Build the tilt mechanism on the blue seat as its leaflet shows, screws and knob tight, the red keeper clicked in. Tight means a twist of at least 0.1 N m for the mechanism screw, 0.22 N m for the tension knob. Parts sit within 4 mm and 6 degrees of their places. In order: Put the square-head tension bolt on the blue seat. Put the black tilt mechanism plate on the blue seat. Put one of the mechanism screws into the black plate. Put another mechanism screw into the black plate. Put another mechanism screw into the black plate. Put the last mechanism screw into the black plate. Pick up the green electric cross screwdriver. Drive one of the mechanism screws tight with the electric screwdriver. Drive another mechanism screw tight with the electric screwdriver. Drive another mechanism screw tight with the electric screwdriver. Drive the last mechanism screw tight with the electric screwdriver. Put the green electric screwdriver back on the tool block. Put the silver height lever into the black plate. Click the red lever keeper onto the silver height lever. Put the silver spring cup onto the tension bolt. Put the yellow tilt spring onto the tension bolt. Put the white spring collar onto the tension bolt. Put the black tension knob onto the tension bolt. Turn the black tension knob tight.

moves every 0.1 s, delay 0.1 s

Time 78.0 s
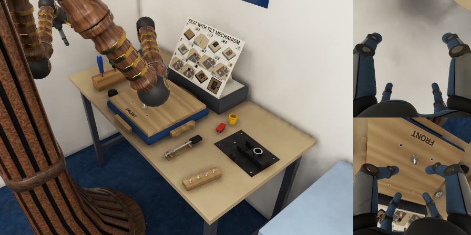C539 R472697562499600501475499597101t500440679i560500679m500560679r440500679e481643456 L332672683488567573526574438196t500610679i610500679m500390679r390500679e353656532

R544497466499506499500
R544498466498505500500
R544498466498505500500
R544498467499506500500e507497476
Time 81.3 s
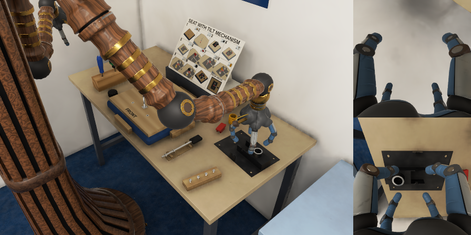C539 R577723487500600500519500598101t500439679i561500679m500560679r439500679e499631420 L332672683488567574526574438196t500610679i610500679m500390679r390500679e353656532

R500520498
R500526498
R500525499
R499520500
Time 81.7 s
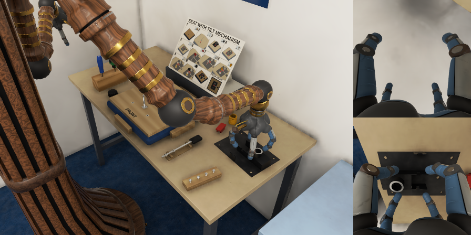C539 R577733486499600500519500598101t500439679i561500679m500560679r439500679e499631425 L332672683488567574526574438196t500610679i610500679m500390679r390500679e353656532

R498513500
R498506499
R499501499
hold
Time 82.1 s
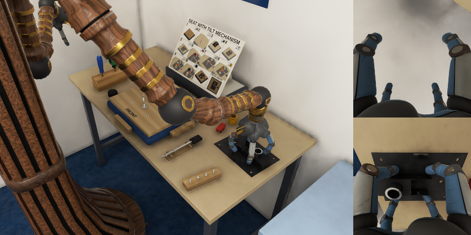C539 R577737486500600500519500598101t500439679i561500679m500560679r439500679e499632426 L332672683488567574526574438196t500610679i610500679m500390679r390500679e353656532

hold
Rt500503500i498500500m500497500r503500500
Rt500505500i495500500m500495500r505500500
Rt500505500
Rt500505500i495500500m500495500r505500500
Rt500505500i495500500m500495500r505500500
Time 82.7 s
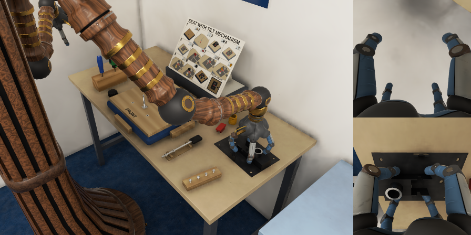C539 R577737486500600500519500598092t500444679i556500679m500556679r444500679e499632426 L332672683488567574526574438196t500610679i610500679m500390679r390500679e353656532

Rt500505500i495500500m500495500r505500500
Rt500505500i495500500m500501500r499500500
Rt500505500i496500500m500501500r499500500
Rt500501500i496500500
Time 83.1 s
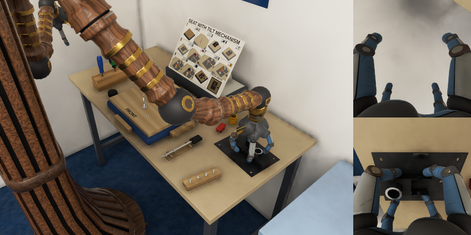C539 R577737486500600500519500598085t500450679i551500679m500554679r446500679e499632426 L332672683488567574526574438196t500610679i610500679m500390679r390500679e353656532

Rt500499500i495500500
hold
Rt500506498i494500498m501493498r507499498
Rt500514496i484500494m501481495r519499495
Rt500521492i473500489m501471490r529499490
Rt500521492i473502489m502471490r529499490
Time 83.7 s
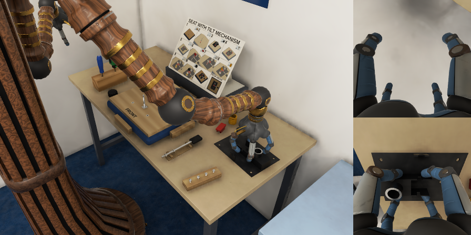C539 R577737486500600500519500598078t500453678i545498677m498551678r449502678e499632426 L332672683488567574526574438196t500610679i610500679m500390679r390500679e353656532

Ri477505491m505475491r526495491
Ri480508492m507477492r523492492
Rm508477492r523490492
Ri480509492r523489492
R499496501i480510492m509477492r523488492
R497487502500498499500
R494476505500496499500i480511492m510476492r523487492e499499489
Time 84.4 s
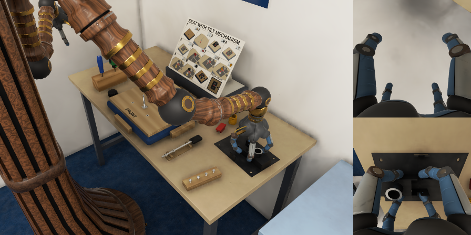C539 R577737486500600500519500598074t500455678i541496676m495548677r452505677e498632425 L332672683488567574526574438196t500610679i610500679m500390679r390500679e353656532

R484468513501492500500m511476491r523486491
R473462521501488500500i479512492r523485491
R466462527500485500500
R466464529500484500500i479513491m512476491r523483491
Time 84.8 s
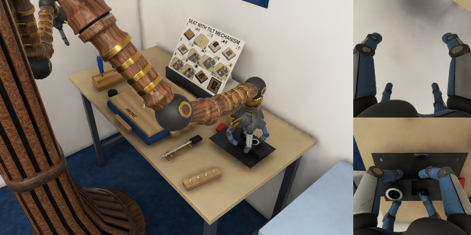C539 R569724493501600501505499600074t500455678i541496677m496548678r452505677e494634420 L332671682488567574526574438196t500610679i610500679m500390679r390500679e353656532

R466466529500484501500e501499500
R466466528500483501500i479514491m513476491r523482491e504497501
R466467528500482501500e506496502
R466467528500482501500i479515491m514476491r523480491e508495504
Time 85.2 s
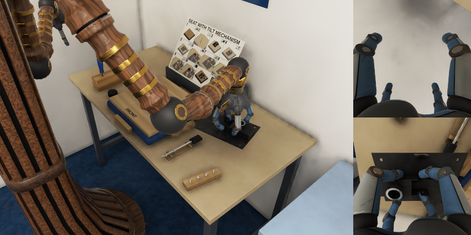C539 R554711505500600500479500598074t500455678i541496677m496548678r452505677e494634420 L332672683488567574526574438196t500610679i610500679m500390679r390500679e353656532

R466468528500482500500e510495507
R465470529500481500500i479516490m515476490e511494509
R462475531500481501500e511495513
R461480532500481501500i478517490m516476490e510495516
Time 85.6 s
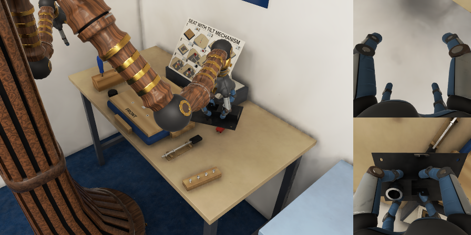C539 R539700518501600500453500588074t500455678i541496677m496548678r452504678e497633423 L332672683488567574526574438196t500610679i610500679m500390679r390500679e353656532

R460488533500481501500e509496519
R460492534501481500500e508496522
R459495533501481500500i478518490m517476490e507497524
R459496533500481500500e507497526
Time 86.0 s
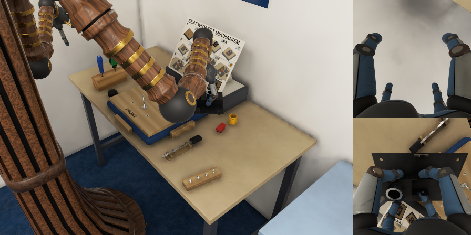C539 R521696533501600500429501571074t500455678i541496677m496548678r452504678e500631432 L332672683488567573526574438196t500610679i610500679m500390679r390500679e353656532

R460496533500482501500e507496529
R460495533501482501500i479519490m518475490r522480491e507495530
R460495533501483500500e505495532
R459496532501483500500m519475490e503495534
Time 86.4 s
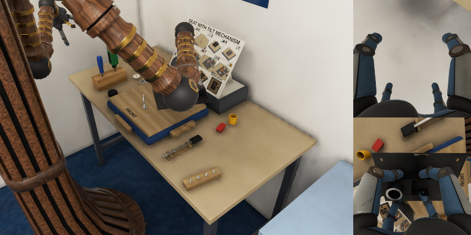C539 R504696548500600499412501548074t500455678i541497677m496548678r452504678e503630445 L332672683488567573526574438196t500610679i610500679m500390679r390500679e353656532

R459496532501484500500e502494536
R461495532500484500500e501493538
R462495532500485501500e499493539
R464497529501487501500e497493535
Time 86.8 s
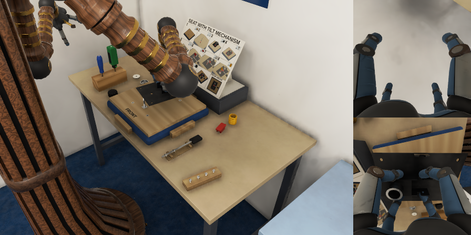C539 R486697562501600499403501525074t500455678i542497677m496548678r452504678e502627462 L332672683488567573526574438196t500610679i610500679m500390679r390500679e353656532

R474503519501491500500e496496524
R487508509501495500500e496499512
R497505502e498500503
R500499499
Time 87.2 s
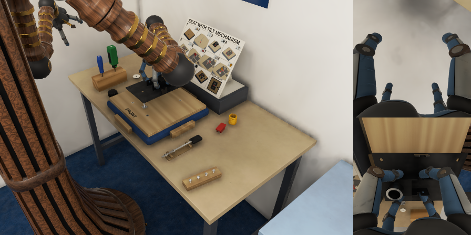C539 R476700570500600499401501513074t500455678i541497677m496549678r452504678e500627469 L332672683488567573526574438196t500610679i610500679m500390679r390500679e353656532

R501496498501500500500
hold
R500496498
R501499497500500501500
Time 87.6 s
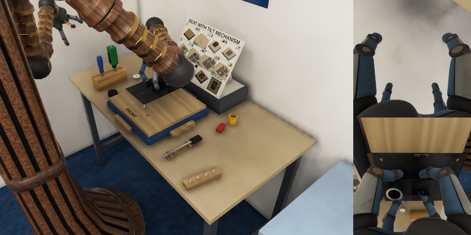C539 R476701570500600500401500512074t500455678i541497677m496549678r452504678e500627469 L332672683488567573526574438196t500610679i610500679m500390679r390500679e353656532

R503503497500499502500
R503505497
R501504498
R499502498
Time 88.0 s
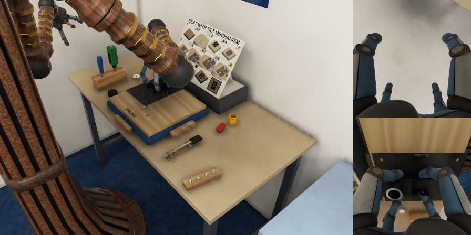C539 R477704570499600499401499512074t500455678i542497677m496548678r452504678e500627468 L332672683488567573526574438196t500610679i610500679m500390679r390500679e353656532

R499501498
R500499498
hold
hold
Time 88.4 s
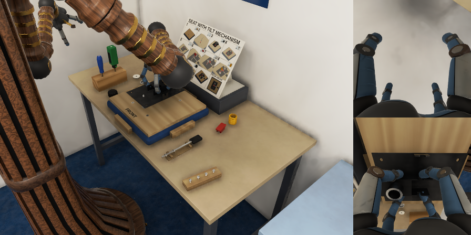C539 R477706570499600499401499512074t500455678i541497677m496548678r452504678e499628468 L332672683488567573526574438196t500610679i610500679m500390679r390500679e353656532

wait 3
R500495498
R500495497
hold
hold
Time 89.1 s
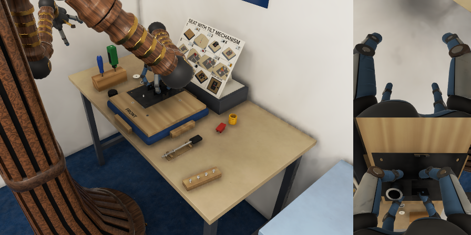C539 R478706569499600499401499512074t500455678i542497677m496548678r452504678e499628467 L332672683488567573526574438196t500610679i610500679m500390679r390500679e353656532

hold
R499505500
R498514501500499500500
R498520499t499519492i479518490m519475489r523480490
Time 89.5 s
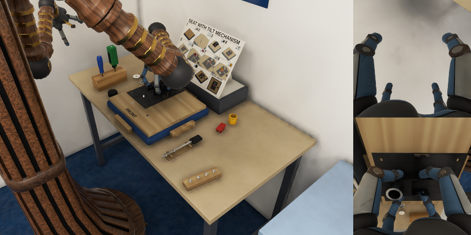C539 R477709570499600499401499512074t500455678i541497677m496548678r452504678e498629468 L332672683488567573526574438196t500610679i610500679m500390679r390500679e353656532

R500521498500501500500
R501519498
R500513498
R500507498
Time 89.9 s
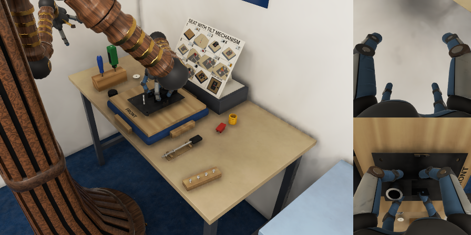C539 R477719570499600499401499512074t500455678i542497677m496548678r452504678e495631469 L332672683488567573526574438196t500610679i610500679m500390679r390500679e353656532

R500502499
R500498499
hold
hold
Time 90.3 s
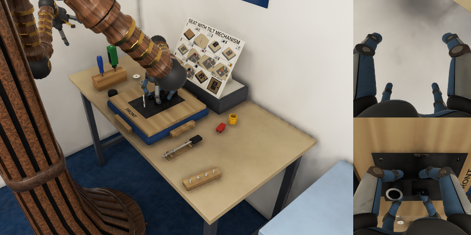C539 R477722570499600499401499512074t500455678i542497677m496549678r452505677e494631469 L332672683488567573526574438196t500610679i610500679m500390679r390500679e353656532

R500495498
R500493498
R500493500
hold
hold
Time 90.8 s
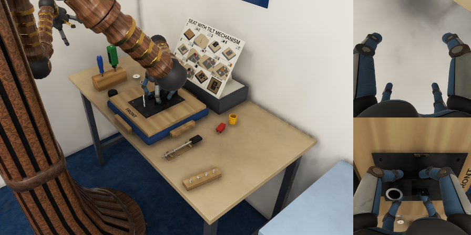C539 R477721570499600499401499512074t500455678i542497677m496548678r452504677e495631469 L332672683488567573526574438196t500610679i610500679m500390679r390500679e353656532

R499496499
R499498499
R500499499
hold
hold
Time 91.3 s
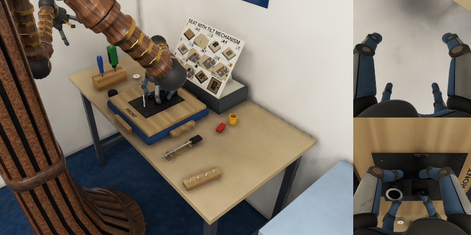C539 R477722570499600499401499512074t500455678i542497677m496549678r452505677e494631469 L332672683488567573526574438196t500610679i610500679m500390679r390500679e353656532

R500500498t499510497i489507496m508486496r513492496
Rt500501500i499500500m500499500r501500500
Rt500499500i501500500m500501500r499500500
Rt500498500i502501500m501502500r499499500
Rt500498500i502501500m502502500r498498500
Rt500497500i503501500m502502500r498498500
